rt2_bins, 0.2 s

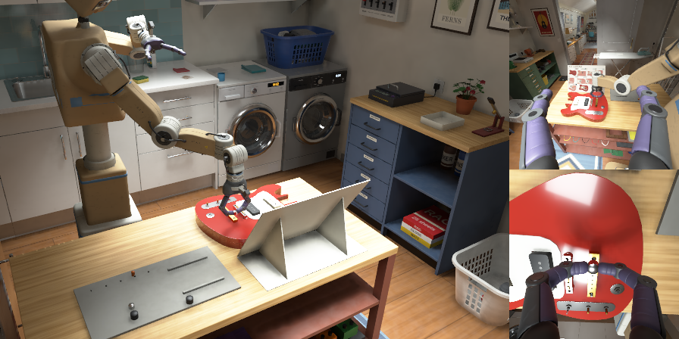R 382 -525 76, 0 0 -100, -99 -11 0, 11, tips 0 -15 129, 0 12 129. L 295 -60 554, 21 -95 -21, -98 -21 0, 126, tips 0 75 146, 0 -74 147. Base. Camera -194 -1805 979, 40 79 -46, 90 -44 3

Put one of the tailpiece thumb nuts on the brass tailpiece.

0 128 128 124 131 128 128 255 128 128 128 128 128 128 128 128 128 128 128 128 0 128 128 128 128 128 128 128 128 128
